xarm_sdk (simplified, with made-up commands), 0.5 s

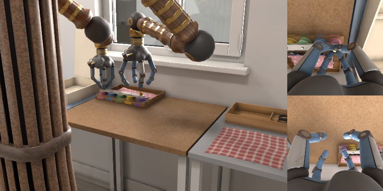R 508 -94 178, 0 0 -100, 71 71 0, 80, tips 0 -50 179, 50 0 179, 0 50 179, -49 0 179. L 646 220 85, 0 0 -100, -71 71 0, 11, tips 0 14 178, 14 0 177, 0 -16 178, -16 0 178. Base. Camera -700 -824 560, 82 48 -30, 50 -87 0
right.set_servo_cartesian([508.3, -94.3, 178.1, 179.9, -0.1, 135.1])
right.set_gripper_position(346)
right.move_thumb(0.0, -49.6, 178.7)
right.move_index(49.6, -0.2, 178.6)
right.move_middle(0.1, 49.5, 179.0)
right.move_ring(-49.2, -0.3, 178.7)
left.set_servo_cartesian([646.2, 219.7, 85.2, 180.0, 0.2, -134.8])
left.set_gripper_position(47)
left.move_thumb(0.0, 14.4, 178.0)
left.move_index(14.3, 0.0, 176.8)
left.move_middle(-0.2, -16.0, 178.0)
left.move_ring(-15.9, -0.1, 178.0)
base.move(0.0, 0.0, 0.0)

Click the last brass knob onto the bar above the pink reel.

right.set_servo_cartesian([508.1, -94.5, 178.3, 179.9, 0.0, 135.1])
right.move_thumb(0.0, -49.7, 178.7)
right.move_index(50.0, -0.3, 178.5)
right.move_middle(0.1, 49.6, 178.9)
right.move_ring(-49.3, -0.3, 178.7)
left.set_servo_cartesian([646.0, 219.9, 82.8, 179.9, 0.1, -134.8])
left.set_gripper_position(0)
left.move_thumb(0.0, 6.6, 173.6)
left.move_index(2.3, 1.3, 169.8)
left.move_middle(-1.1, -4.3, 171.7)
left.move_ring(-2.0, -0.8, 170.1)
base.move(0.1, 0.0, 0.0)
